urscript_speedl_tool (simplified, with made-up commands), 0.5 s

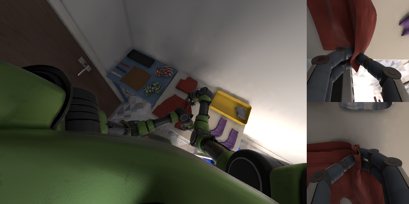R 347 891 368, 11 99 -8, 83 -14 -54, 1, tips 0 -11 145, 12 7 147, -12 7 146. L 265 854 130, 11 99 -8, 83 -14 -54, 0, tips 0 4 144, 12 -9 146, -12 -9 146. Base. Camera 1710, 0 92 39, 100 0 0

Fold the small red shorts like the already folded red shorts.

right: speedl(in_tool([0.000, -0.041, -0.039, -0.21, 0.00, 0.00]), a=5)
right: rq_move(255)
right: set_thumb([0.000, 0.000, 0.000])
right: set_index([0.000, 0.000, 0.000])
right: set_middle([0.000, 0.000, 0.000])
left: speedl(in_tool([-0.001, -0.085, -0.081, -0.20, 0.00, 0.00]), a=5)
left: rq_move(254)
left: set_thumb([0.000, 0.000, 0.000])
left: set_index([0.000, 0.000, 0.000])
left: set_middle([0.000, 0.000, 0.000])
set_base([0.000, 0.000, 0.000])
